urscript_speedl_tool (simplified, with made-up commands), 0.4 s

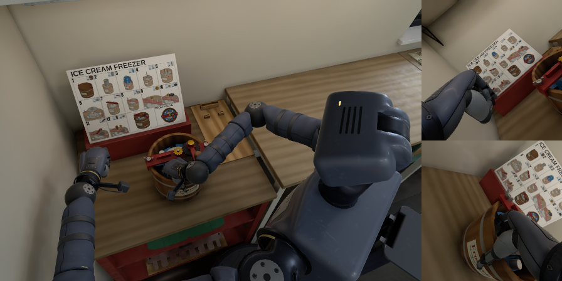R -84 915 528, 2 99 13, -77 -7 63, 69, tips 15 -11 124, 15 104 124, 6 44 74, -10 40 66, -21 39 60. L -294 767 507, -4 87 50, 9 50 -86, 0, tips 21 -44 80, 18 -48 124, 6 -44 74, -10 -40 67, -22 -39 60. Base. Camera 1063, 5 78 62, 100 -6 0

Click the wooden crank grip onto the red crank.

right: speedl(in_tool([0.003, 0.002, 0.005, 0.00, 0.00, 0.00]), a=5)
right: rq_move(71)
right: set_thumb([0.000, 0.000, 0.000])
right: set_index([0.000, 0.000, 0.000])
right: set_middle([0.000, 0.000, 0.000])
right: set_ring([0.000, 0.000, 0.000])
right: set_little([0.000, 0.000, 0.000])
left: speedl(in_tool([0.000, 0.000, 0.000, 0.00, 0.00, 0.00]), a=5)
left: rq_move(255)
left: set_thumb([0.000, 0.000, 0.000])
left: set_index([0.000, 0.000, 0.000])
left: set_middle([0.000, 0.000, 0.000])
left: set_ring([0.000, 0.000, 0.000])
left: set_little([0.000, 0.000, 0.000])
set_base([0.000, 0.000, 0.000])
